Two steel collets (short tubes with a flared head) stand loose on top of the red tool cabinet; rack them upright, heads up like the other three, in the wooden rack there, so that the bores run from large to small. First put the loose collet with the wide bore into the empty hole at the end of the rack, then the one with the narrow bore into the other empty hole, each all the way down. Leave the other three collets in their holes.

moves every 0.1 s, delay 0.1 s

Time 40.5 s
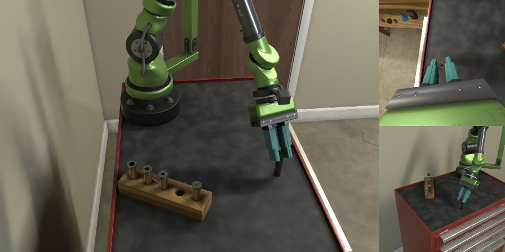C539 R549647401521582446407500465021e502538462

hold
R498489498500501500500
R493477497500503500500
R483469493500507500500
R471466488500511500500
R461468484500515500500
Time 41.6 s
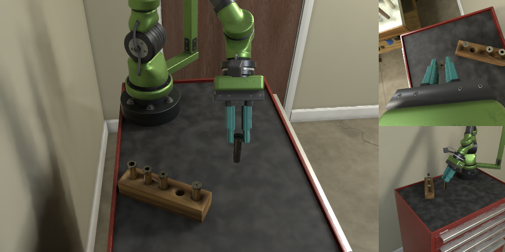C539 R519625389499582443400501503021e476530464

R449491480500518501500
R451495481500516501500
R459500484500511500500
R469505488499508500500
R483510493
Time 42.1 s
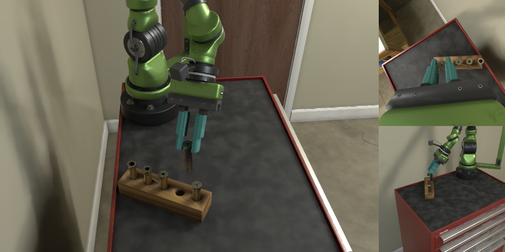C539 R494622380484582446404500530021e470530465

R495511498
R500509500
R501506500
R500503500
hold
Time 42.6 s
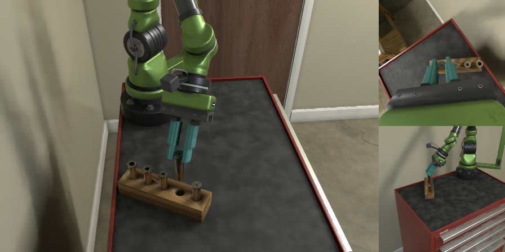C539 R491627378482582445405500532021e474530463

hold
R500510500
R500519500
R499522500
R499520500
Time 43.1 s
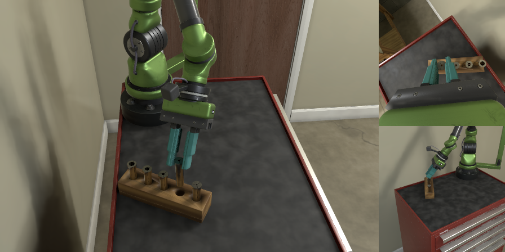C539 R491633378482582445405500532021e479531460

R500518501
R500515501
R500514500
R500514500
R500513500e517505495
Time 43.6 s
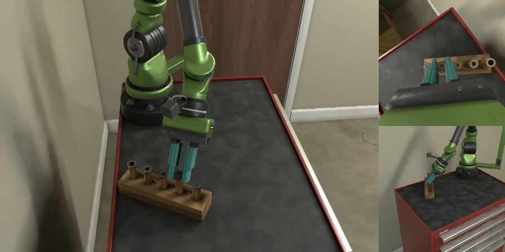C539 R491641378482582445405500532021e485533456

R500510501
R500506501
R500502500
hold
hold
R500502500501500500510
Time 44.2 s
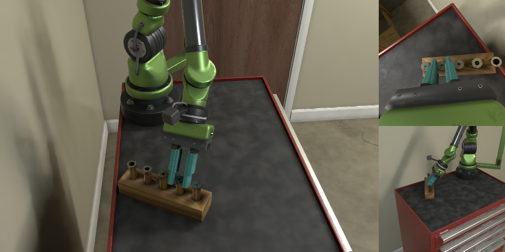C539 R491645379482582445405500532021e490535454

R500502500501500500506
hold
hold
hold
hold
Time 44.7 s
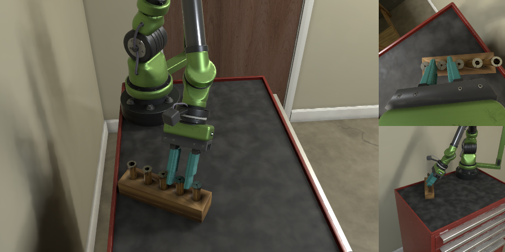C539 R491645379482582446405500532027e491535454

R500494501
R501485503
R502476507500500500517
R504467511
R505463514500500500540
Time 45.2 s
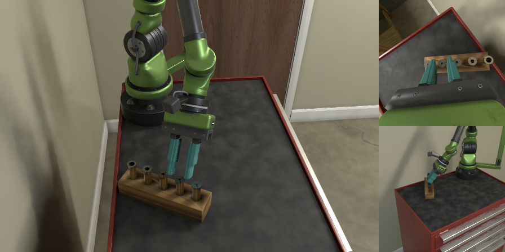C539 R492637381482582446405500532027e484532457

R506464516500500500540
R505471514500500500540
R503480510
R502488506
hold
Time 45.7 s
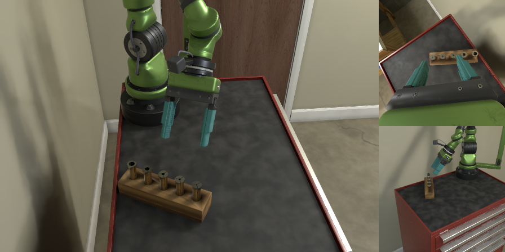C539 R494622388482582445405500532070e465530468

hold
R500500500
hold
hold
hold
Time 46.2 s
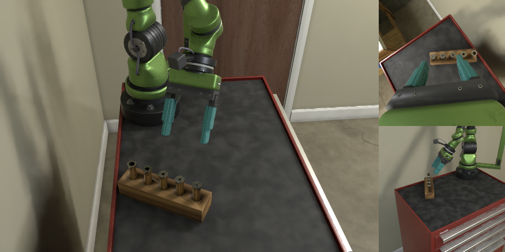C539 R494621388482582446405500532070e464530468

hold
hold
hold
hold
hold
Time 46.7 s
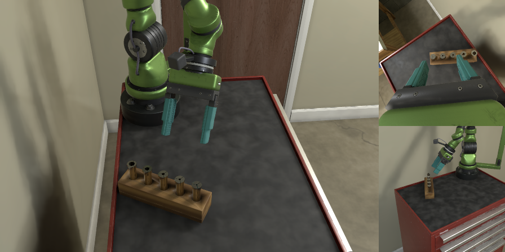C539 R494621388482582446405500532070e464530468

done
